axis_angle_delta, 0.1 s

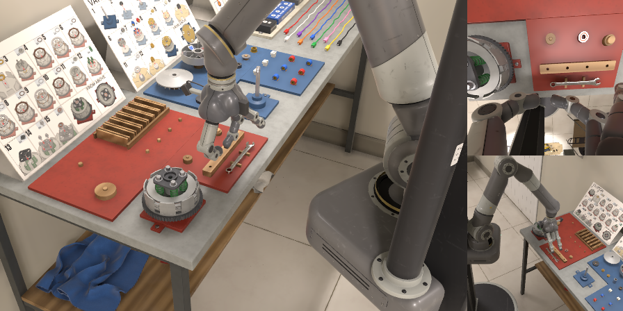R 474 136 97, 0 0 -100, 39 -92 0, 16, tips 0 -21 158, 30 125 157, 0 19 160, -30 124 157. Base. Camera -366 689 862, 65 -45 -61, -57 -82 1

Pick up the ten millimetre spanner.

position: 0.0 0.0 -0.7; rotation: 0.10 -0.91 0.40 0.1; gripper: 1.7; thumb: 0.0 0.0 0.0; index: 0.0 0.0 0.0; middle: 0.0 0.0 0.0; ring: 0.0 0.0 0.0
base: 0.0 0.0 0.0
